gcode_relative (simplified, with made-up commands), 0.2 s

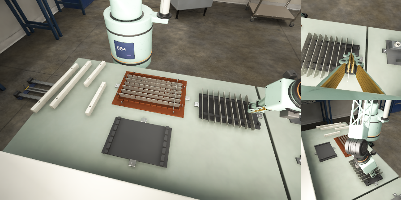R 454 687 51, -42 0 -91, 1 100 0, 1. Camera 909 310 581, -60 -10 -79, -20 98 3

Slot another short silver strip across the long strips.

G91 G1 X-0.1 Y0.1 Z10.9 A0.0 B0.0 C0.0 S0.0
